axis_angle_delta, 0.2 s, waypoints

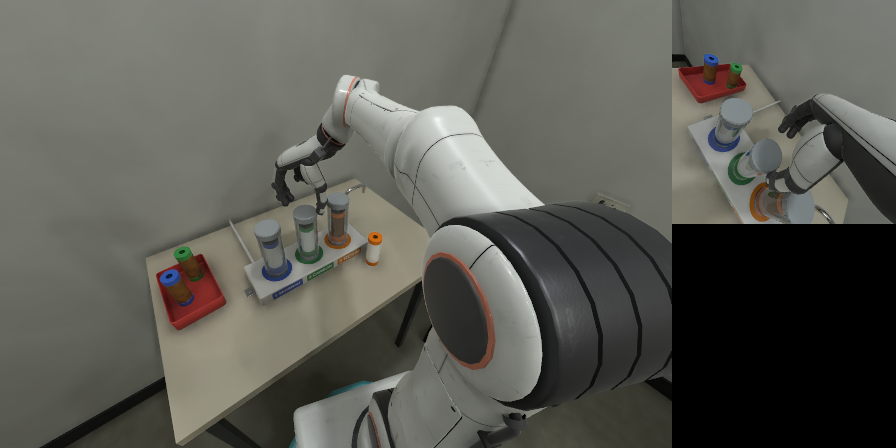R 560 70 205, -1 0 -100, 71 70 -1, 80, tips 19 13 176, 34 114 178, 9 115 178, -14 58 93, -30 55 84. Camera 22 133 609, 72 -21 -67, -28 -96 0

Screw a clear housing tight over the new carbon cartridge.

position: -2.9 0.0 -0.4; rotation: 0.26 0.36 -0.90 0.3; gripper: 7.3; thumb: 0.6 0.7 0.0; index: 0.0 0.0 0.0; ring: 0.0 0.0 -0.1; little: 0.0 0.0 0.0
